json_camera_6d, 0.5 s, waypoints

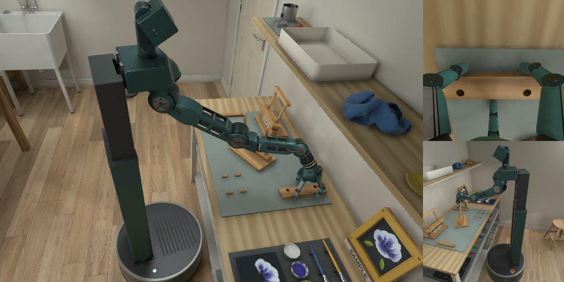R 430 234 1292, -3 83 56, -95 -21 25, 107, tips 0 -61 152, 54 31 153, -54 31 152. Base. Camera 1035, 6 -75 -66
{"arm": {"position": [0.430, 0.234, 1.292], "rotation": [-0.319, 0.521, -0.792, -0.947, -0.205, 0.247], "gripper": 0.107, "thumb": [0.000, -0.061, 0.152], "index": [0.054, 0.031, 0.153], "middle": [-0.054, 0.031, 0.152]}, "base": [0.000, 0.000, 0.000]}

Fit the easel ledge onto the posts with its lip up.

{"arm": {"position": [0.430, 0.234, 1.292], "rotation": [-0.318, 0.509, -0.799, -0.947, -0.203, 0.248], "gripper": 0.072, "thumb": [0.000, -0.041, 0.152], "index": [0.037, 0.021, 0.153], "middle": [-0.039, 0.022, 0.152]}, "base": [0.000, 0.000, -0.001]}
